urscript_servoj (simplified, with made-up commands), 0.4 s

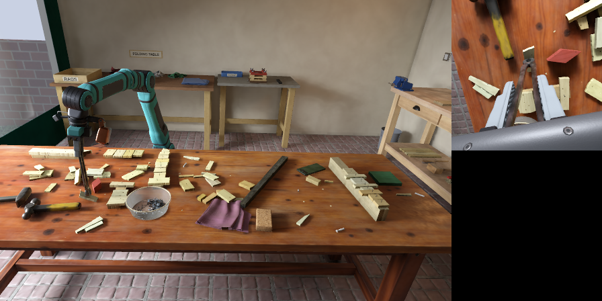R joints 11 18 71 -8 87 -107, 832 -183 1013, 2 -15 -99, -99 -11 -1, 29. Base. Camera 1881 380 1543, -90 3 -44, 2 100 4
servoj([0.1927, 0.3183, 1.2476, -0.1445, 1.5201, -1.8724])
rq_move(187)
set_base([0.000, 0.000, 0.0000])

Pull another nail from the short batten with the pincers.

servoj([0.1955, 0.3192, 1.2873, -0.1471, 1.4845, -1.8700])
rq_move(255)
set_base([0.000, 0.000, -0.0002])
